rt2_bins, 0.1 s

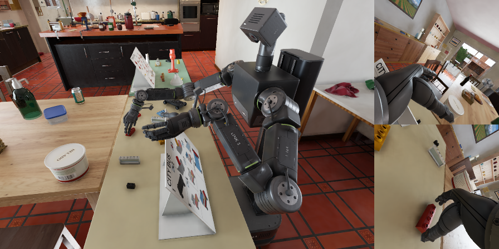R 687 -190 795, 29 -12 -95, 37 93 0, 74, tips 12 -4 105, 20 83 106, 5 82 105, -9 34 55, -18 33 50. L 515 233 1095, 81 -55 -23, -56 -83 1, 81, tips 13 10 103, 18 -89 104, 3 -89 105, -11 -90 102, -24 -88 86. Base. Camera 477 762 1425, -10 -83 -55, -99 13 -1

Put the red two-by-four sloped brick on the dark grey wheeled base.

0 129 128 125 128 128 128 21 128 128 128 128 128 128 128 128 128 128 128 128 128 128 128 128 128 128 128 128 128 0 128 128 128 128 128 128 128 128 128 128 128 128 128 128 128 128 128 128
